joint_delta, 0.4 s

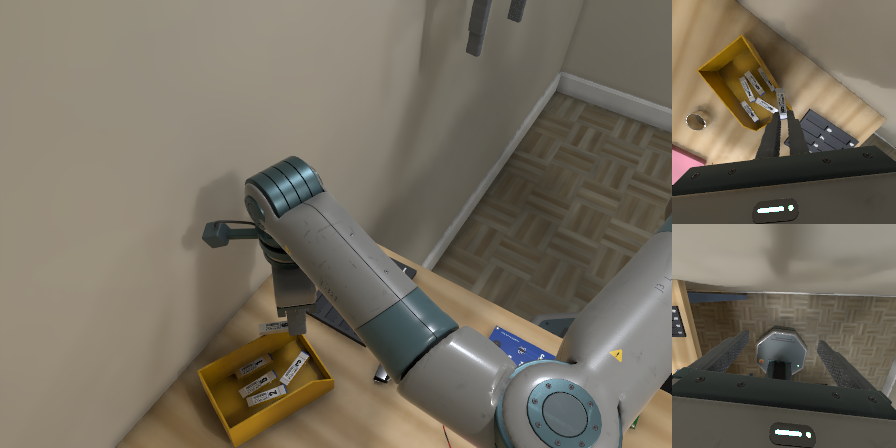R joints 116 11 -97 99 -66 84 -95, 520 45 232, 0 0 -100, 0 -100 0, 128. L joints 22 86 -16 100 87 -96 60, 453 638 82, 0 0 -100, 76 -65 0, 13. Torso joints 717. Camera 129 930 811, 42 -49 -77, -76 -65 0

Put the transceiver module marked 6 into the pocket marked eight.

L556432495549461430779487
